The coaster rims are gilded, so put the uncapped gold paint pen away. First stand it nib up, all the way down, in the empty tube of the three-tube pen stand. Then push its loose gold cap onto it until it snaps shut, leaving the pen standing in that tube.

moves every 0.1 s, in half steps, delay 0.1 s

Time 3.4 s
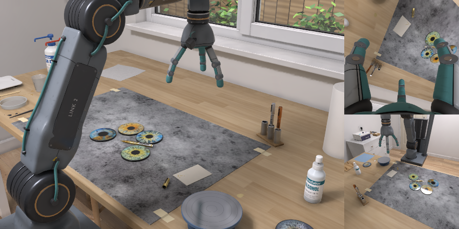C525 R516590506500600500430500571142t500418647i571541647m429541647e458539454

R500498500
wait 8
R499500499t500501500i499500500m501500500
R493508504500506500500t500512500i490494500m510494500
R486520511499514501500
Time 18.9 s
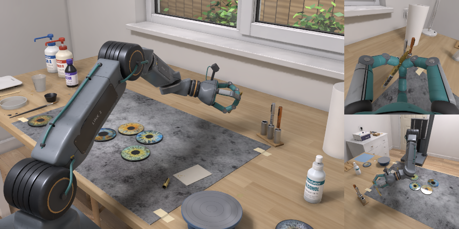C525 R559629557598521495487539409005t500486631i505506630m493507630e465577500

R590492502443486472500
R582498501448490475500
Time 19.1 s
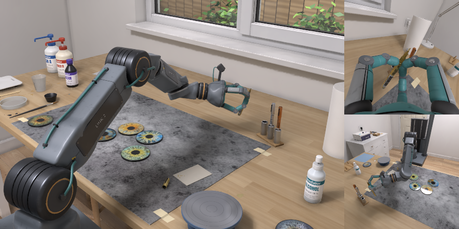C525 R568628558599510497495519402005t500486631i505506630m493507630e472584501

R572502500458492479500
R557504498472494485500
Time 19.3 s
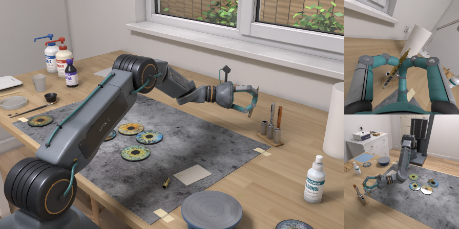C525 R574628558600505499498508400005t500486631i505506630m493507630e474587501

R541502496
R526500498493498496500
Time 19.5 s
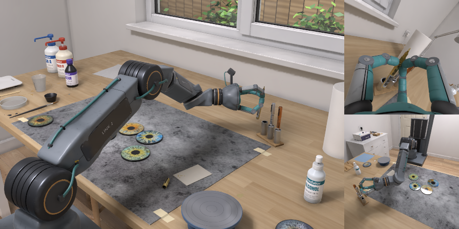C525 R579628558600500500500498400005t500486631i505506630m493507630e477591501

R516500499i491489488m504493496
hold
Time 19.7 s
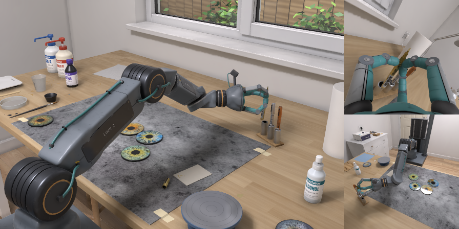C525 R582628558600498501501495400005t500486631i505506630m493507630e478593500

hold
hold
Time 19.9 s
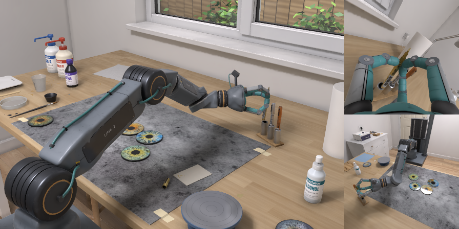C525 R583629558600498501501494400005t500486631i505506630m493507630e479594500

hold
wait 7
R499498499501500496500
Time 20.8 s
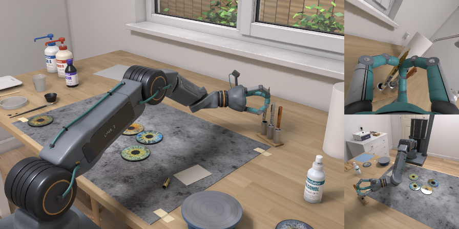C525 R583629558600498501501495400005t500486631i505506630m493507630e479594500

R497500500503500492500
R497502500504500487500
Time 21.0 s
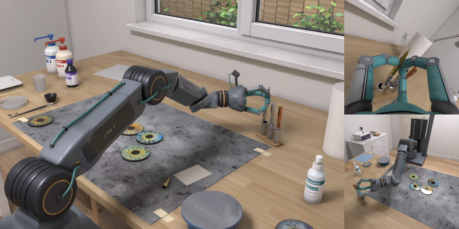C525 R583629558600497501501495400005t500486631i505506630m493507630e479594500

R497504500504500487500i491488487m503493497
R499508499
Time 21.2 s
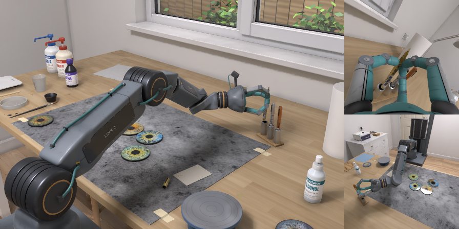C525 R582629558600494501501496400005t500486631i505506630m493507630e479596501

R499512499503500494500
R499520499
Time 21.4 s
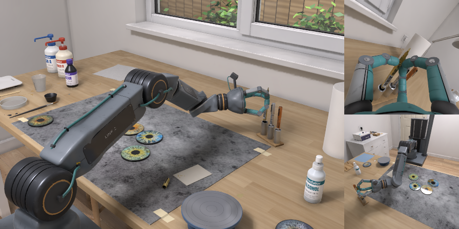C525 R582630559600491501501497400005t500485631i505506630m493507630e480598502

R500530497
R500538497
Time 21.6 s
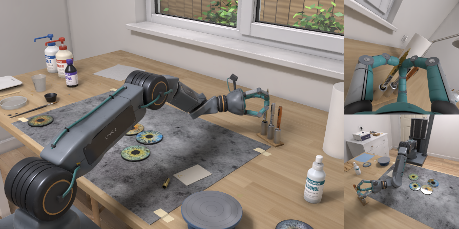C525 R582631559600490501501497400005t500485631i505506630m493507630e480599502

R500542497
R500542497
